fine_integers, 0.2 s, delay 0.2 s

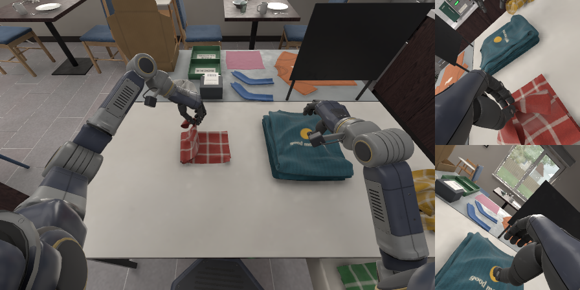R 540 -248 1021, 46 7 -88, 88 12 47, 52, tips 15 13 125, 21 81 125, 4 80 125, -13 81 122, -28 83 109. L 574 131 962, 1 -7 -100, -15 99 -7, 0, tips 17 -43 122, 21 -58 125, 4 -58 125, -13 -53 122, -28 -55 109. Base. Head 5 52. Camera 109 5 1430, 61 5 -79, 9 -100 0
53963,-24783,102115,18238,20918,5227,5211,1514,1323,12473,2091,8071,12523,402,7996,12496,-1282,8139,12196,-2755,8272,10939,57386,13092,96166,-2315,31273,-1089,11,1690,-4292,12192,2074,-5830,12545,423,-5777,12479,-1289,-5297,12155,-2766,-5452,10949,0,0,0,873,9066

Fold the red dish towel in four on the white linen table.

53928,-24636,102185,18206,20913,5201,5221,1526,1326,12477,2088,8049,12526,399,8003,12492,-1285,8171,12194,-2744,8317,10924,57359,13227,96178,-2317,31268,-1116,55,1693,-5639,11619,2043,-4718,12094,420,-5331,12252,-1291,-5337,12156,-2760,-5449,10950,9,-34,-1,864,9066
